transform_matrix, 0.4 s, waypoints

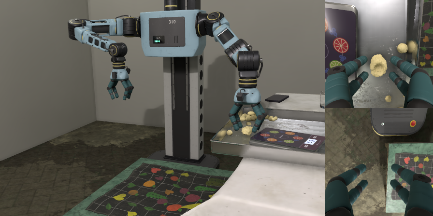R 330 -155 322, 0 0 -100, 0 100 0, 48, tips 19 -32 131, 19 32 131, -19 32 131, -19 -32 131. L 564 488 298, 4 2 -100, -12 -99 -3, 44, tips 19 30 131, 19 -30 131, -19 -30 131, -19 30 131. Camera 1650 680 619, -88 -41 -23, -42 91 -3
right matrix: -1.000 0.000 0.001 0.330 0.000 1.000 0.003 -0.155 -0.001 0.003 -1.000 0.322; gripper: 0.048; thumb: 0.019 -0.032 0.131; index: 0.019 0.032 0.131; middle: -0.019 0.032 0.131; ring: -0.019 -0.032 0.131
left matrix: 0.992 -0.120 0.044 0.564 -0.121 -0.992 0.025 0.488 0.041 -0.030 -0.999 0.298; gripper: 0.044; thumb: 0.019 0.030 0.131; index: 0.019 -0.030 0.131; middle: -0.019 -0.030 0.131; ring: -0.019 0.030 0.131

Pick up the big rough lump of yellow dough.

right matrix: -1.000 0.000 0.000 0.321 0.000 1.000 -0.001 -0.170 0.000 -0.001 -1.000 0.296
left matrix: 0.992 -0.120 0.045 0.564 -0.121 -0.992 0.025 0.488 0.041 -0.030 -0.999 0.292; index: 0.019 -0.031 0.131; middle: -0.019 -0.031 0.131; ring: -0.019 0.031 0.131
